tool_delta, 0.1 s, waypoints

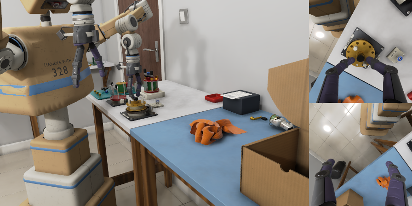R -197 153 803, 0 100 0, 31 0 95, 126, tips 0 -74 146, 0 74 147. L -102 320 1204, 0 100 0, 42 0 91, 27, tips 0 22 146, 0 -21 147. Base. Camera 1236, -2 29 96, 100 5 0

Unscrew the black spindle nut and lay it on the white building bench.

R500500500500500500500 L500500500500500535501t500499500i500501500 B500500500
